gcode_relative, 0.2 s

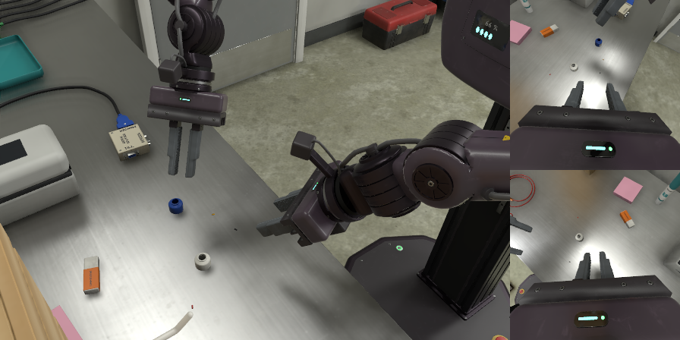R 594 -190 123, 42 40 -81, 72 -69 3, 16. L 521 -43 106, 30 -62 -72, -89 -45 1, 42. Camera 797 323 653, -39 -59 -70, -83 55 0

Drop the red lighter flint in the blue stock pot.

T1 G91 G1 X18.6 Y40.1 Z-8.4 A-1.7 B2.1 C5.9 S16.1
T2 G91 G1 X-0.2 Y-3.9 Z-2.8 A-0.4 B-0.6 C-0.8 S42.4
